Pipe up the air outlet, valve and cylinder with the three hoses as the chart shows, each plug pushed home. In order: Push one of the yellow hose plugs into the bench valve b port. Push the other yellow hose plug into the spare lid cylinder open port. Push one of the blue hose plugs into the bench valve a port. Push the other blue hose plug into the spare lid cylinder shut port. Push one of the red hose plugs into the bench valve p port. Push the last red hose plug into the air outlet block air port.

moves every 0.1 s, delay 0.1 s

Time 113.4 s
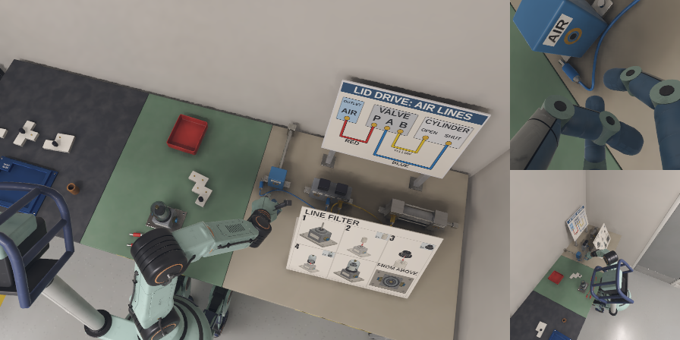C566 R504832367516571568494570428026t500528603i515509647m485509646e440725297

R483504500507499505500
R491507501504500502500
R496505501
hold
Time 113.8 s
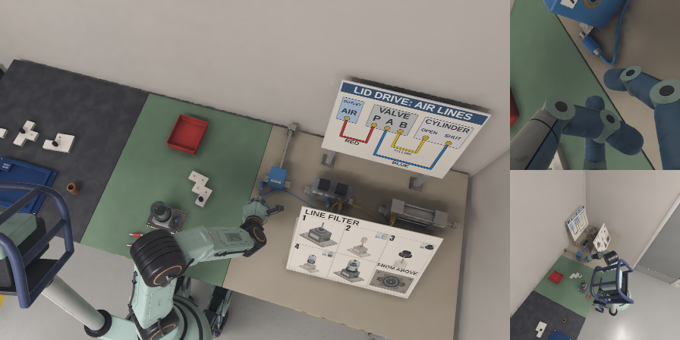C566 R498833367511566574491575435026t500528602i515509647m485509646e440725297

hold
hold
R502502510
R504505520
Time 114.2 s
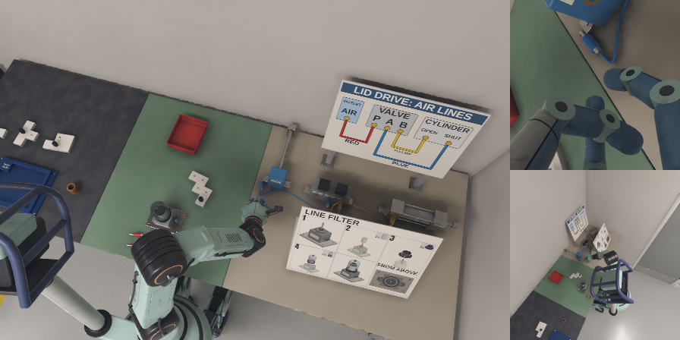C566 R498833369511566575491575435026t500528603i515509647m485509646e441726298

R505510526
R505513528
R505518525
R503522519
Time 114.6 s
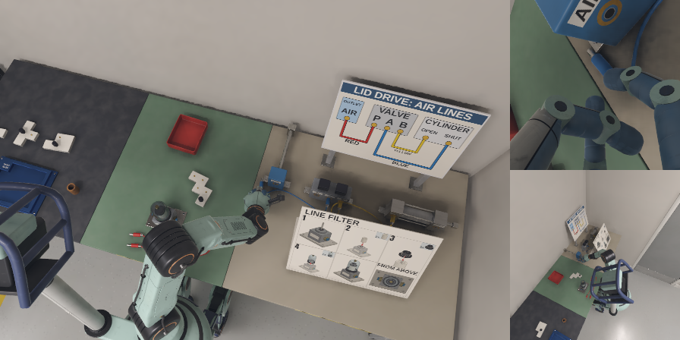C566 R500838379510566574491575435026t500528602i515509647m485509646e445729303

R502523510
R501520504
R500514501
R499512500i502505501m500505502
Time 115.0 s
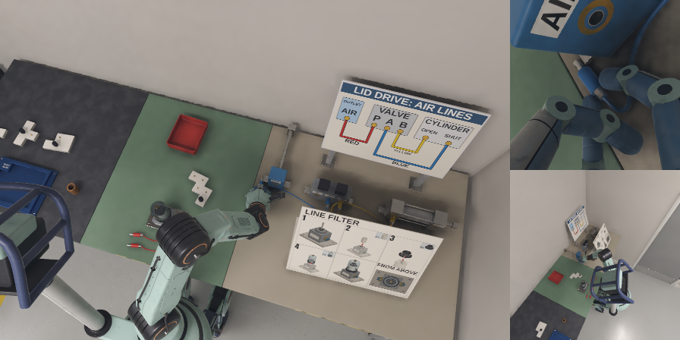C566 R501846383511566575491576435023t500528603i514503645m485504645e452734309

Ri502513503m499512504
R500508502i503521505m500519505
Ri507523506m497520506
Ri509524506m494522506
